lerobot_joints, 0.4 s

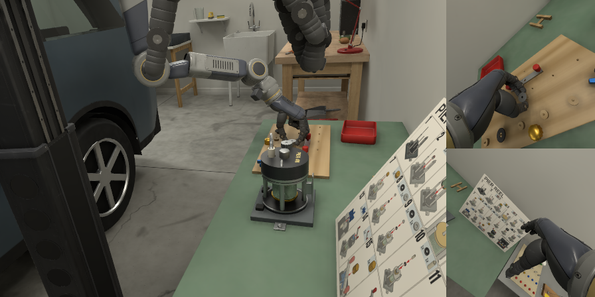R joints 92 49 -53 120 60 -100 1, 369 -393 1248, 0 0 -100, 100 0 0, 96, tips 15 -12 123, 21 106 124, 4 106 125, -13 107 122, -28 104 102. L joints 4 10 21 67 25 -48 -50, 491 288 876, 0 0 -100, -98 21 0, 19, tips 15 -29 124, 24 -64 125, 6 -63 125, -10 -43 55, -22 -42 50. Torso joints 817. Base. Camera 389 -649 1288, -11 90 -42, 99 8 -8
{"right_j1.pos": 92.5, "right_j2.pos": 49.0, "right_j3.pos": -52.8, "right_j4.pos": 120.4, "right_j5.pos": 60.4, "right_j6.pos": -99.6, "right_j7.pos": 0.6, "right_grip.pos": 100, "right_thumb_x.pos": 14.9, "right_thumb_y.pos": -12.0, "right_thumb_z.pos": 123.1, "right_index_x.pos": 21.1, "right_index_y.pos": 105.6, "right_index_z.pos": 124.2, "right_middle_x.pos": 3.9, "right_middle_y.pos": 106.3, "right_middle_z.pos": 125.3, "right_ring_x.pos": -12.6, "right_ring_y.pos": 106.7, "right_ring_z.pos": 121.6, "right_little_x.pos": -28.2, "right_little_y.pos": 104.3, "right_little_z.pos": 102.2, "left_j1.pos": 4.4, "left_j2.pos": 9.6, "left_j3.pos": 20.7, "left_j4.pos": 66.6, "left_j5.pos": 25.0, "left_j6.pos": -47.7, "left_j7.pos": -50.1, "left_grip.pos": 20, "left_thumb_x.pos": 14.8, "left_thumb_y.pos": -28.9, "left_thumb_z.pos": 124.1, "left_index_x.pos": 23.9, "left_index_y.pos": -63.6, "left_index_z.pos": 125.2, "left_middle_x.pos": 6.4, "left_middle_y.pos": -63.0, "left_middle_z.pos": 125.1, "left_ring_x.pos": -9.9, "left_ring_y.pos": -43.0, "left_ring_z.pos": 55.4, "left_little_x.pos": -21.9, "left_little_y.pos": -42.1, "left_little_z.pos": 50.5, "t1.pos": 817.1, "forward.pos": 0.0, "left.pos": 0.0, "turn_left.pos": 0.0}

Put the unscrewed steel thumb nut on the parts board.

{"right_j1.pos": 92.6, "right_j2.pos": 49.0, "right_j3.pos": -52.8, "right_j4.pos": 120.5, "right_j5.pos": 60.5, "right_j6.pos": -99.6, "right_j7.pos": 0.6, "right_grip.pos": 100, "right_thumb_x.pos": 14.9, "right_thumb_y.pos": -12.0, "right_thumb_z.pos": 123.1, "right_index_x.pos": 21.1, "right_index_y.pos": 105.6, "right_index_z.pos": 124.3, "right_middle_x.pos": 3.9, "right_middle_y.pos": 106.3, "right_middle_z.pos": 125.3, "right_ring_x.pos": -12.6, "right_ring_y.pos": 106.7, "right_ring_z.pos": 121.6, "right_little_x.pos": -28.2, "right_little_y.pos": 104.3, "right_little_z.pos": 102.2, "left_j1.pos": 4.1, "left_j2.pos": 8.8, "left_j3.pos": 20.4, "left_j4.pos": 72.3, "left_j5.pos": 23.4, "left_j6.pos": -52.2, "left_j7.pos": -47.1, "left_grip.pos": 28, "left_thumb_x.pos": 14.8, "left_thumb_y.pos": -25.9, "left_thumb_z.pos": 124.1, "left_index_x.pos": 23.8, "left_index_y.pos": -66.6, "left_index_z.pos": 125.2, "left_middle_x.pos": 6.5, "left_middle_y.pos": -67.9, "left_middle_z.pos": 125.0, "left_ring_x.pos": -9.9, "left_ring_y.pos": -42.1, "left_ring_z.pos": 57.3, "left_little_x.pos": -21.8, "left_little_y.pos": -41.1, "left_little_z.pos": 52.5, "t1.pos": 817.1, "forward.pos": 0.0, "left.pos": 0.0, "turn_left.pos": 0.0}
